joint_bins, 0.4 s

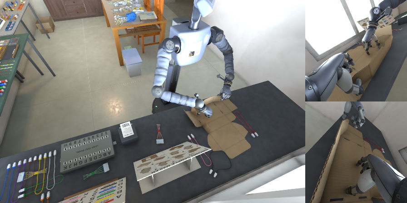R joints 46 35 -71 92 68 -48 -22, 491 -54 16, 0 1 -100, 35 94 1, 54, tips 16 -3 124, 16 88 125, 6 44 71, -10 41 63, -21 40 57. L joints 0 52 -33 113 71 -20 -17, 434 147 52, 18 -45 -88, -73 53 -43, 30, tips 17 -16 107, 16 -78 107, 6 -44 74, -10 -40 66, -21 -39 60. Torso joints 728. Base. Camera 848 -732 1012, -54 28 -80, 44 90 2

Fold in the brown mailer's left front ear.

128 128 128 128 128 128 128 103 128 128 128 128 128 128 128 128 128 128 128 128 128 128 128 189 108 102 94 166 59 90 77 128 128 128 128 128 128 128 128 128 128 128 128 128 128 128 128 128 128 128
